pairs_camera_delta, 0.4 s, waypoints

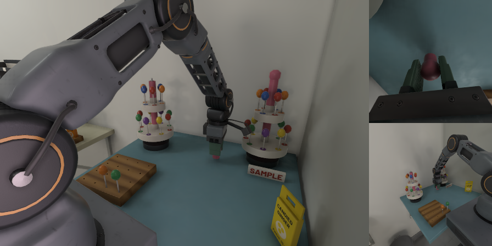R 115 95 686, 1 93 36, -36 34 -87, 31. Base. Camera 385, -1 -93 -36

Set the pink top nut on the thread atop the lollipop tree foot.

position x=-57 y=-81 z=-2 rotation rx=-0.2 ry=-21.7 rz=-8.5 grip=-9 | base forward=+0 left=+0 turn_left=+0.0
